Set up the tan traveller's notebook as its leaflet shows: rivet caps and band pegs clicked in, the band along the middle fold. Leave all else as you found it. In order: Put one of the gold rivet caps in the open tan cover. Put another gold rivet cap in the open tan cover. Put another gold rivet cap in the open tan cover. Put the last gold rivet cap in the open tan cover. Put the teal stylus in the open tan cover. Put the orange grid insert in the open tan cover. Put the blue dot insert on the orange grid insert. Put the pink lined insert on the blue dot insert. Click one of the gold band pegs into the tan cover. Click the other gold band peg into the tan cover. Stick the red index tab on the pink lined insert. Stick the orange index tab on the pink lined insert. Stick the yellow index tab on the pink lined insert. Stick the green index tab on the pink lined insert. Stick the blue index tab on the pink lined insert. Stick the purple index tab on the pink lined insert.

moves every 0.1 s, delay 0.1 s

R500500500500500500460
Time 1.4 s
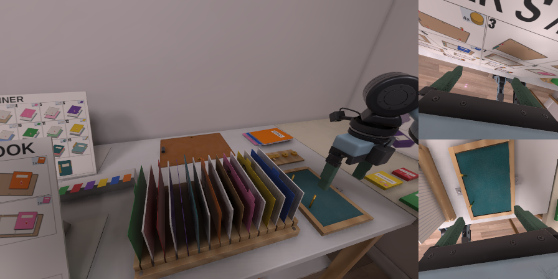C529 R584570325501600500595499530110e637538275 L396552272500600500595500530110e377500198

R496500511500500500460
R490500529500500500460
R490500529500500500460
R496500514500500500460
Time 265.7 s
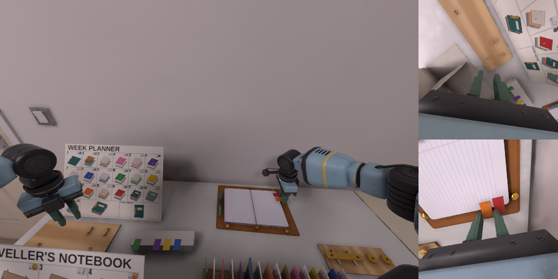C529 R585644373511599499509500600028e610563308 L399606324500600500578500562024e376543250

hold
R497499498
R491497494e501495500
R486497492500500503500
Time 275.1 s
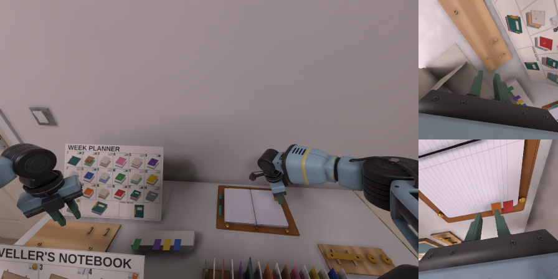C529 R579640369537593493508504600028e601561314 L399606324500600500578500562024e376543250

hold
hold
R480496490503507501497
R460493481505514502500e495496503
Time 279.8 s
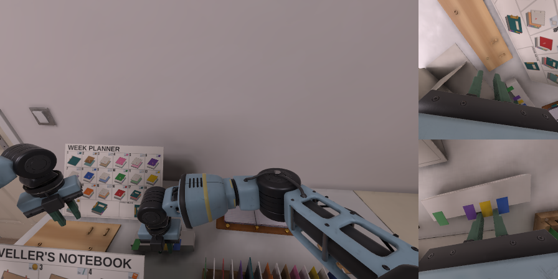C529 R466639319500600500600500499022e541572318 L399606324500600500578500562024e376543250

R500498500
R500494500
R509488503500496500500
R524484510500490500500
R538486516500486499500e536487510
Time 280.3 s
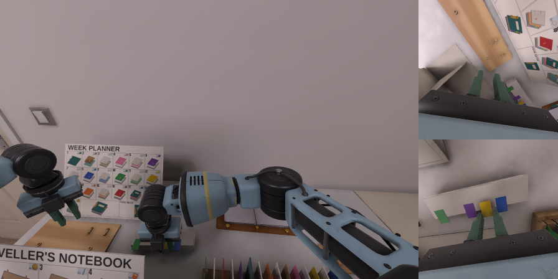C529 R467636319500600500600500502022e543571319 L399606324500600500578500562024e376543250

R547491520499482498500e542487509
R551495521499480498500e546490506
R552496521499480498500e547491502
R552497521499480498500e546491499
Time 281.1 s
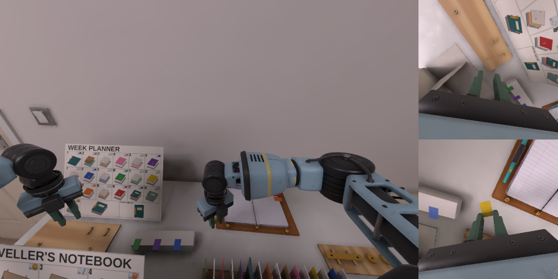C529 R510631337504600499583497555022e581562321 L399606324500600500578500562024e376543250

R551502523499482499500e535494489
R551504522499482499500e532495488
R551504523500481498500
R550503523500481499500
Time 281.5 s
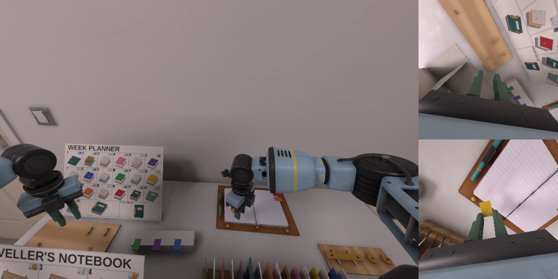C529 R533632346506600499565497576022e597560316 L399606324500600500578500562024e376543250

R551506521499482499500
R551506521498482498500
R551507521498482498500
R550507520499482499500e516497490
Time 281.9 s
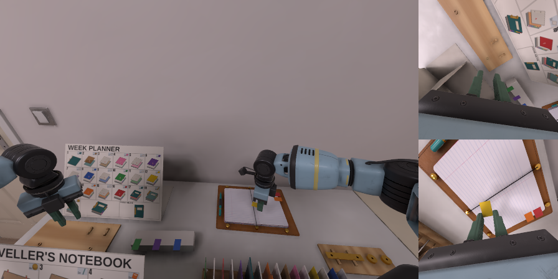C529 R555634356509600499541498591022e608560310 L399606324500600500578500562024e376543250

R551507520499482499500e514496491
R546510518499484499500
R536515514500487499500
R523514509500491499500
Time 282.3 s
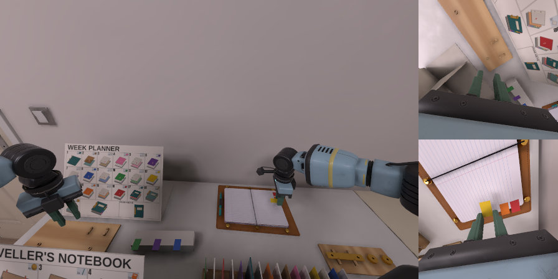C529 R579639365510599499513500599022e615560305 L399606323500600500578500562024e376543250

R509507504
hold
hold
hold
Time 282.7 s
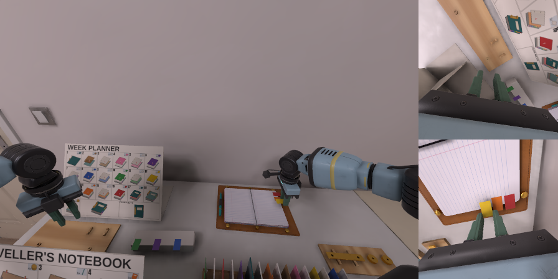C529 R583641367511599499508500600022e615560305 L399606323500600500578500562024e376543250

hold
R500504500
R501507499
R501507499
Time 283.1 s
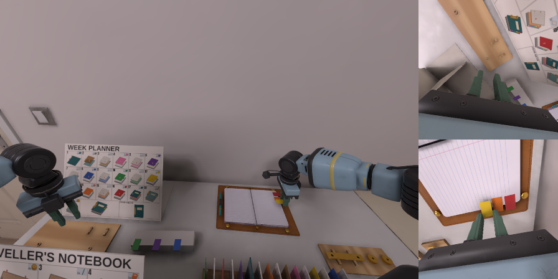C529 R583643367511599499508500600022e614561305 L399606323500600500578500562024e376543250

R500504500
hold
R500500500
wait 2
R500500500500501500506
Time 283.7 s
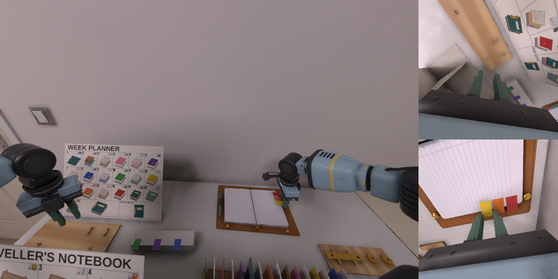C529 R583644367511599499508500600022e614562306 L399606323500600500578500562024e376543250

hold
hold
hold
R497499498
R491497494
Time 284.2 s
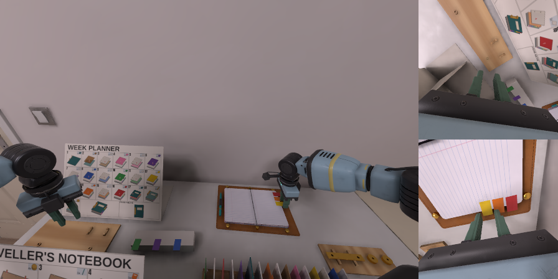C529 R583644367511599499509500600028e614562306 L399606323500600500578500562024e376543250

R487497492499500503500
R484499491498500509500
R487501492498500510500
R494502496
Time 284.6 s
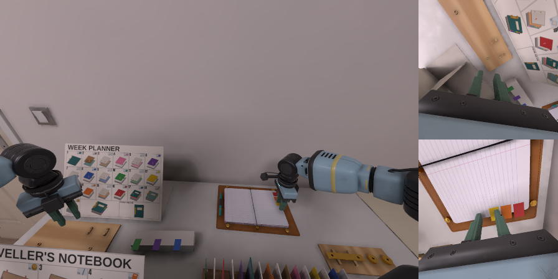C529 R578643363503600498508502600028e615562305 L399606323500600500578500562024e376543250

R499504499499500502500
R500505500
R500505501
hold
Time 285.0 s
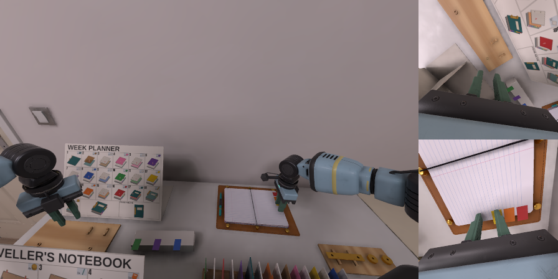C529 R577645363500600497508503600027e616562304 L399606324500600500578500562024e376543250

hold
hold
R500493500
R500485500
R500487500e501492501
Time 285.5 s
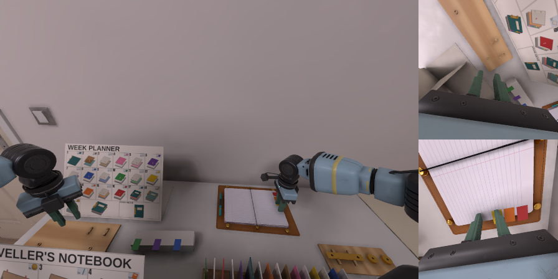C529 R577643362500600497508503600028e617561303 L399606323500600500578500562024e376543250

hold
hold
hold
R478496493498512499500
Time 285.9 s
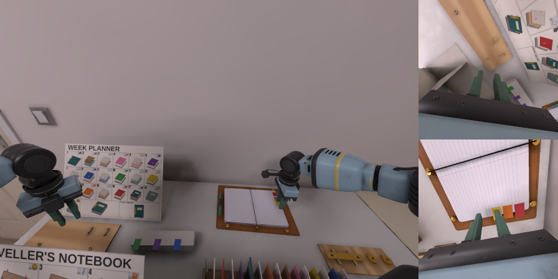C529 R577641363500600496508504600028e617560304 L399606324500600500578500562024e376543250

R455491485497525498500
R446489483497529497500
R447490483496528498500
R448491483496526498500e475498516
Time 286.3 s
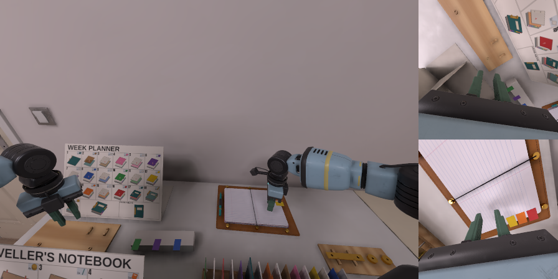C529 R561638358501600493537506593028e611561308 L399606324500600500578500562024e376543250

R448492483497523498500e473498516
R447494483498516499500e471500515
R448496483498510499500
R448496484499508499500
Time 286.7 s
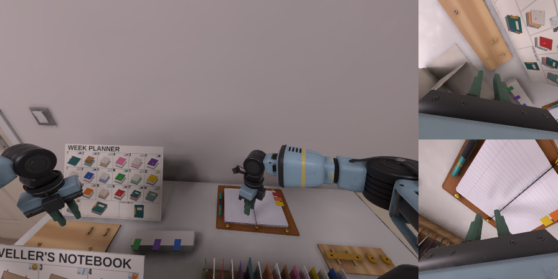C529 R534634349500599489567508574028e596561317 L399606324500600500578500562024e376543250

R447497483499508499500
R447496484499507499500e461502512
R447496484499507499500e459500510
R447496484499508500500e458501507
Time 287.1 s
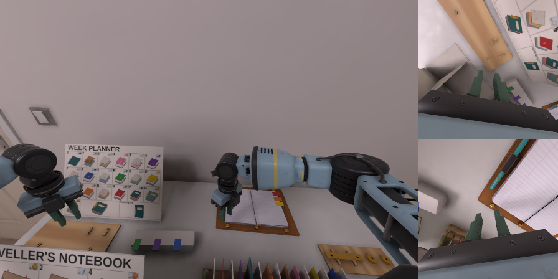C529 R514633343501599488574508566028e583562321 L399606324500600500578500562024e376543250

R447496484499508500500e456502505
R447498483499507499500e454503502
R448498484499508499500e453503499
R447498483499513498500e451502496
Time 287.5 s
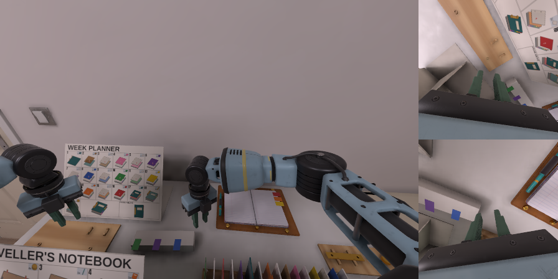C529 R490631336501599486582508557028e563563323 L399606324500600500578500562024e376543250

R448501482498517497500e450504492
R448502483498519497500e449505488
R447502483498521497500e448504483
R448504482498521497500e447505478
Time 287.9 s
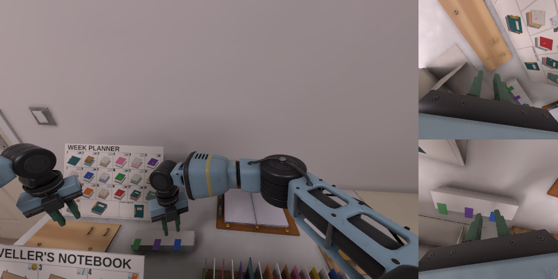C529 R464631327501598483595504531028e534565317 L399606324500600500578500562024e376543250

R449504482498520497500e447504472
R456509485499517497500e452506470
R467513490499513498500e461507471
R482510495500507499500
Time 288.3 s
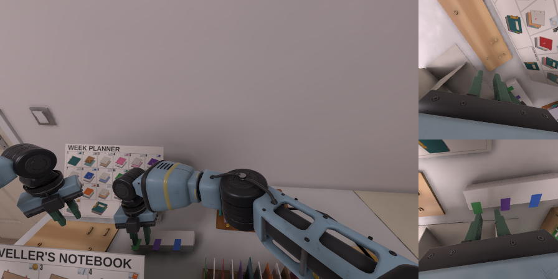C529 R443634320501598479600500503028e512567304 L399606324500600500578500562024e376543250

hold
hold
R501501501500500501500
hold
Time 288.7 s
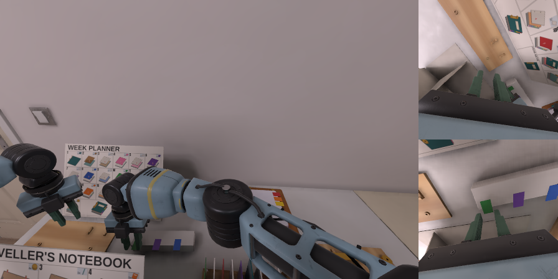C529 R440636319501598479600499499028e510568302 L399606324500600500578500562024e376543250

hold
hold
hold
R500503499
R500506498
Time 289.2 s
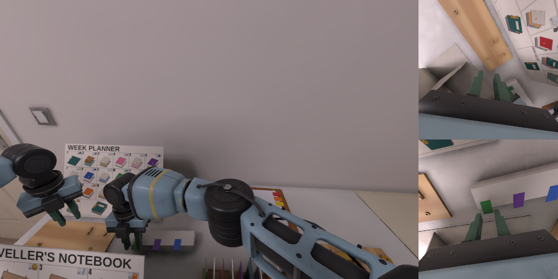C529 R440636319500598479600500499028e511568303 L399606324500600500578500562024e376543250

R499507498
R500505499
R500502500
hold
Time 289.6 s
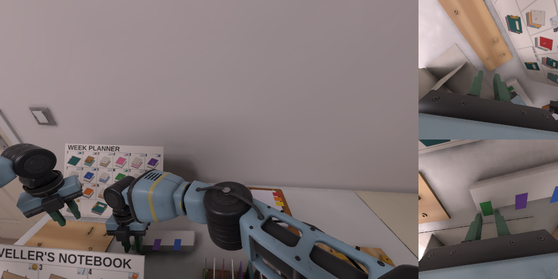C529 R440639318500598479600500499028e510569302 L399606324500600500578500562024e376543250

R500500500
hold
R500500500500500500492
hold
hold
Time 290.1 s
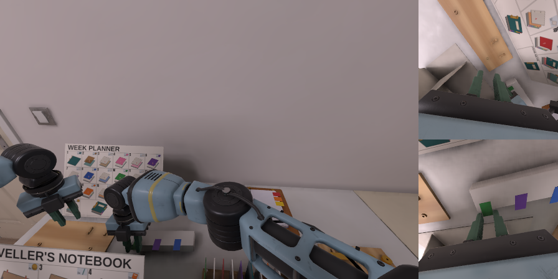C529 R440639318500598479600500499022e510569302 L399606324500600500578500562024e376543250

hold
R500499500
R500496500
R503491501500499500500
R517487505500496500500
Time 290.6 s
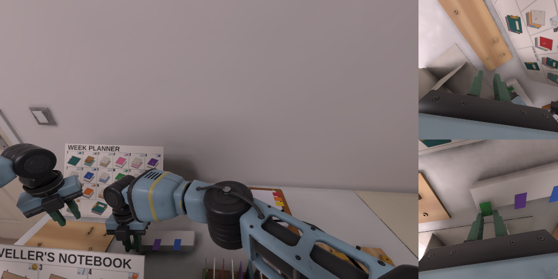C529 R441637319500598479600500500022e511568303 L399606324500600500578500562024e376543250

R532486509500492500500
R544490514500490499500
R551495515501488499500e547493526
R553498515501487499500e549493523
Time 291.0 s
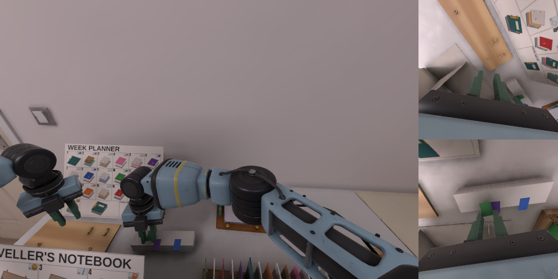C529 R455632323503598480599499512022e524566312 L399606324500600500578500562024e376543250

R553498515500487499500e548494518
R552499515500488499500e547496513
R552497516500488499500e546494510
R553498516500487499500e544494507
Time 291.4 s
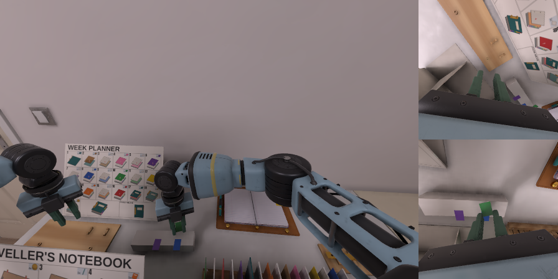C529 R481631331507598483594498533022e551563322 L399606324500600500578500562024e376543250

R553499516500487499500e544494505
R552500515500486499500e542495502
R552503514500485499500e540497499
R551503515500485499500e538496497
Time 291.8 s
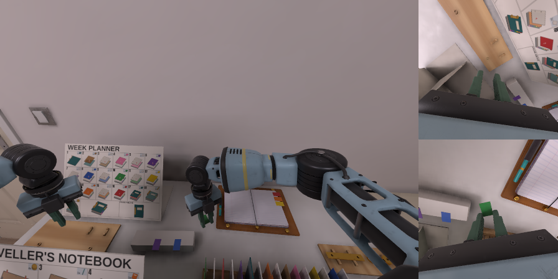C529 R505631338512598486585497553022e570561323 L399606324500600500578500562024e376543250

R552506515499484498500e536497495
R551507514499484498500e534498494
R552507514500484498500e534497492
R552507514500483498500e533498491
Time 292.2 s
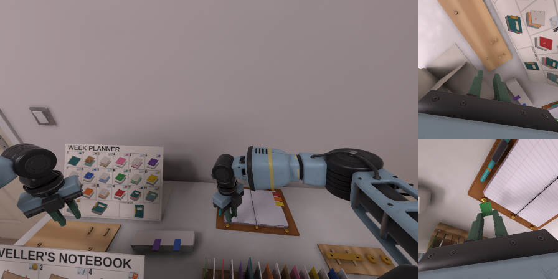C529 R525634343517598488572496570022e582560321 L399606324500600500578500562024e376543250

R551506515499483498500e531497490
R552506515498483498500e529497489
R552503516498481498500e527496489
R552503516498480497500e525496488
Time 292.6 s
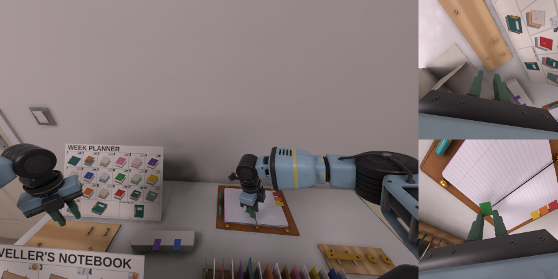C529 R551636351523597492547497588022e599558315 L399606324500600500578500562024e376543250

R552503516498480496500e523497488
R552502516498480497500e521496488
R550504515497481497500
R540508514498485497500
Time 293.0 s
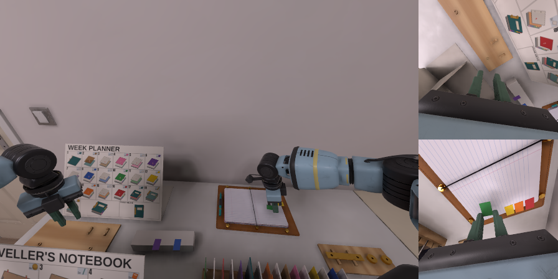C529 R571637357529596495522498598022e607557311 L399606324500600500578500562024e376544250

R529514509499489498500
R515510505500494499500
hold
R500500500
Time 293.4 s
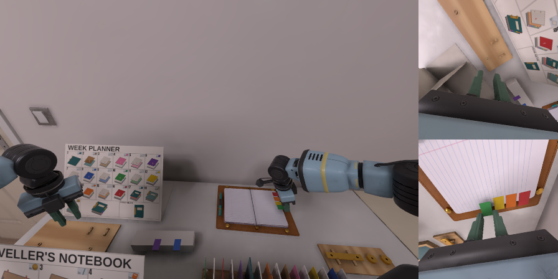C529 R582642360531595498508500600022e611559308 L399606324500600500578500562024e376543250

hold
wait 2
R501503501
R502506501
R502506500
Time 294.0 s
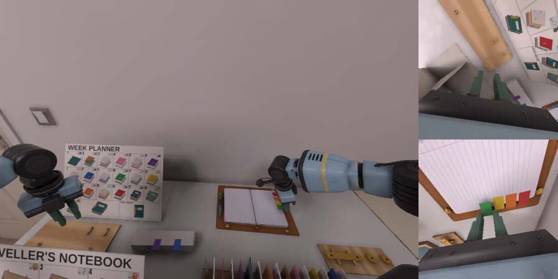C529 R583642360532595498508500600022e611559308 L399606324500600500578500562024e376543250

R501504500
R500502500
hold
hold
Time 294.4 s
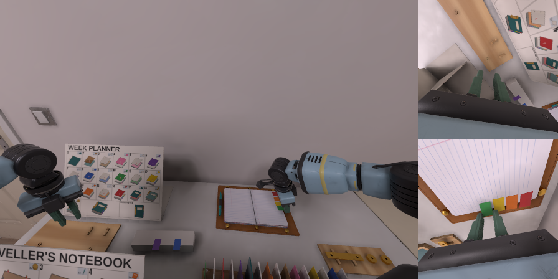C529 R583644360532595498508500600022e611560308 L399606324500600500578500562024e376543250

R500500500499500500506
hold
R500500500500500500500
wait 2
R496498496
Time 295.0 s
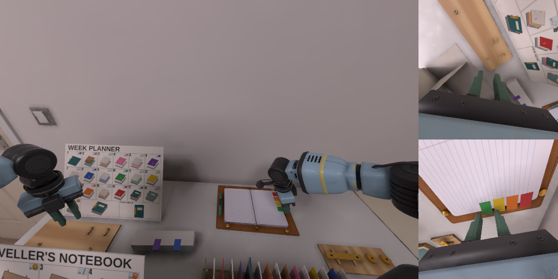C529 R583644360532595497508500600028e611560309 L399606324500600500578500562024e376543250

R492497492500500501500
R489498491499500506500
R488501491497500511500
R493502494498501509500
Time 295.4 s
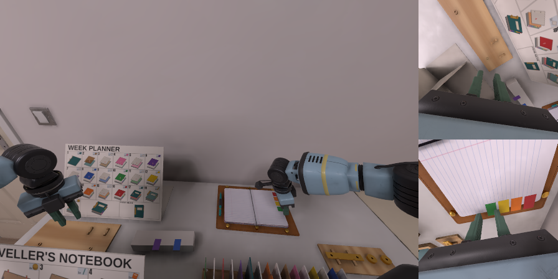C529 R579643357526597496508502600028e613560307 L399606324500600500578500562024e376543250

R498502498
R500504500
R500506500
hold
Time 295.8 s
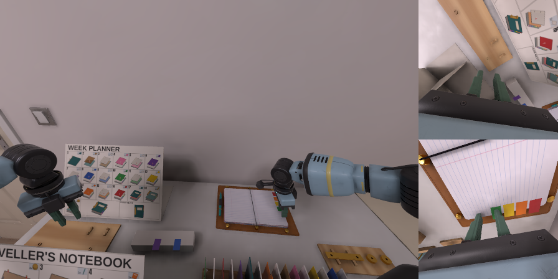C529 R578644356520598495509503600028e614560306 L399606324500600500578500562024e376543250

hold
R500503500499499500500
hold
hold
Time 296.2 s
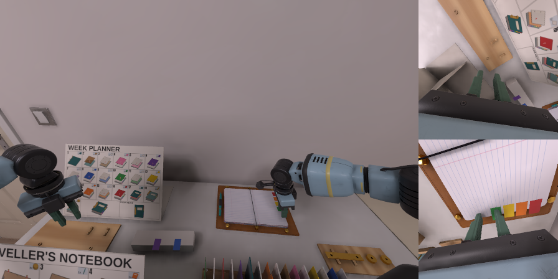C529 R578645356520598495508503600027e613560307 L399606324500600500578500562024e376543250

R500493499
R500485499e503491500
R500487500
hold
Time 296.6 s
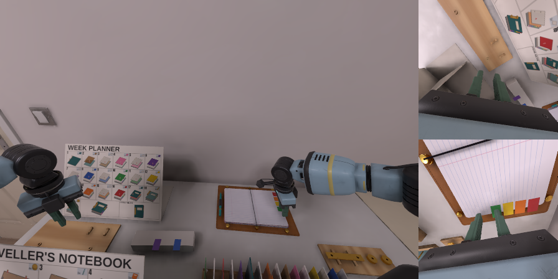C529 R578641356520598495508504600028e614558306 L399606324500600500578500562024e376543250

hold
hold
hold
hold
R479497492502511501500
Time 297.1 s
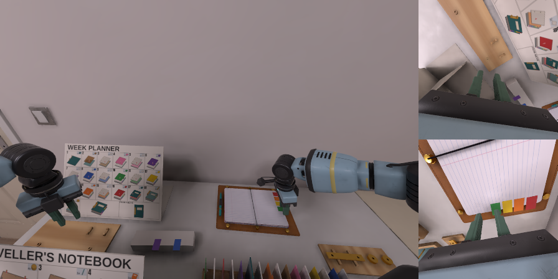C529 R578640356520598495508504600028e615557306 L399606323500600500578500562024e376543250

R459493484504521502500
R452492480505524502500
R452492480504524502500
R452492481504525502500e482499512
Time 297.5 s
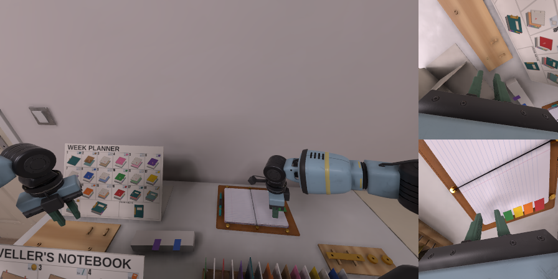C529 R564637350517599496533499595028e612558308 L399606323500600500578500562024e376543250

R452492481504525502500e479498513
R452491481504524502500e479500512
R452491480503524503500e477502512
R453492481503524503500e474502512
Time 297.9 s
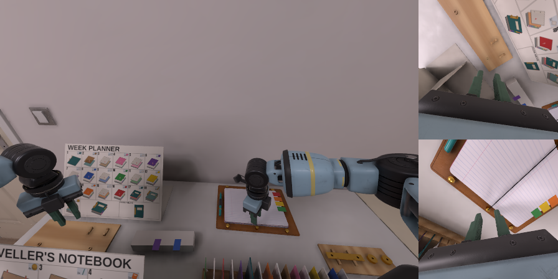C529 R542634342512599497565494576028e603558314 L399606324500600500578500562024e376543250

R452494481503523502500e471503513
R452497482502520502500e467505512
R451499483501518502500e464506511
R451500484501516502500e462506510
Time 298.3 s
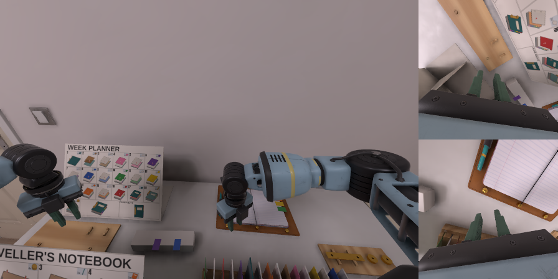C529 R521632333508600498587494550028e590559319 L399606324500600500578500562024e376543250

R451503483501516502500e460508508
R451502484501516503500e459508505
R450502484501516503500e458507503
R451503483501516502500
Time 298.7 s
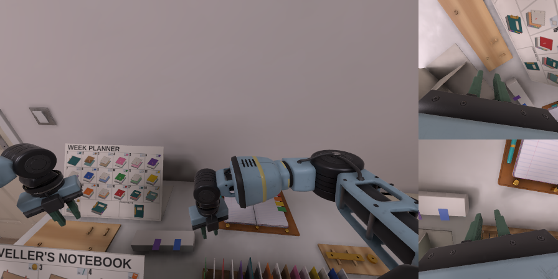C529 R496632325504600498597497523028e567563323 L399606324500600500578500562024e376543250

R453503485501515502500
R459507487501513502500
R470512490501509501500
R485508495501505501500
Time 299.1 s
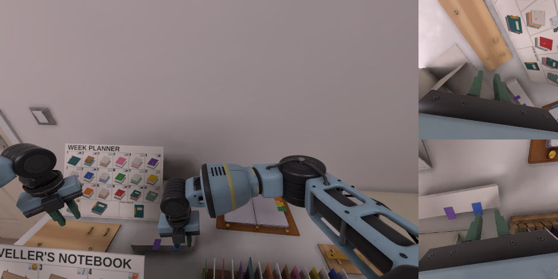C529 R478634319501600499600499504028e554566322 L399606324500600500578500562024e376543250

hold
R500500501
hold
R500500500
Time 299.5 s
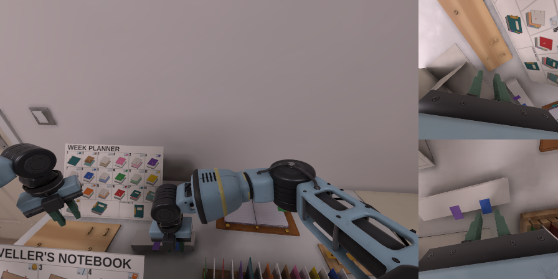C529 R474636318500600500600500499028e550568321 L399606324500600500578500562024e376543250

hold
hold
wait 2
R499504501
R499507501
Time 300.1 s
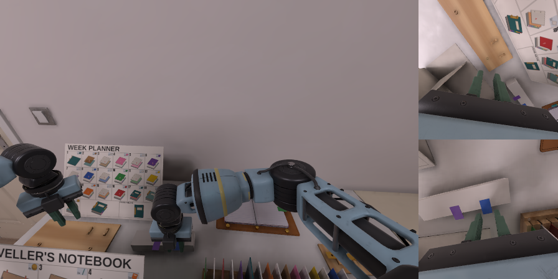C529 R474636318500600500600500499028e550568321 L399606324500600500578500562024e376543250

R500507500
R500505500
hold
hold
